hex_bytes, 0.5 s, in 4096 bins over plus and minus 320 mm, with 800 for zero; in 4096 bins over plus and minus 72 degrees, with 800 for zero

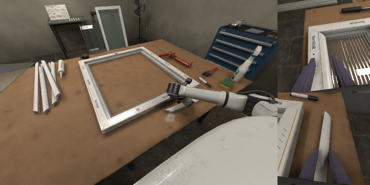R 339 538 457, 65 71 29, 41 0 -91, 29. L -790 447 -194, -62 70 -35, -50 -1 87, 44. Base. Head -30 45. Camera 562, 0 70 71, 100 0 0

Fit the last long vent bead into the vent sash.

8DD7FE723800800800FF3800800800800800800A89800800800800800
